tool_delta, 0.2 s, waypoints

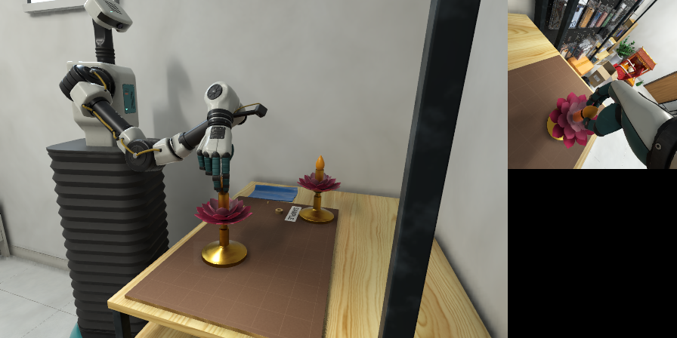R -70 208 639, 0 100 0, -3 0 -100, 23, tips 15 28 124, 24 66 126, 6 66 125, -10 43 56, -22 42 51. Base. Camera 407, 0 26 97, 100 -1 0

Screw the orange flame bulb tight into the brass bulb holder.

R500500501500500459505t499496500i500503500m500504500r500500500l501499500 B500500500
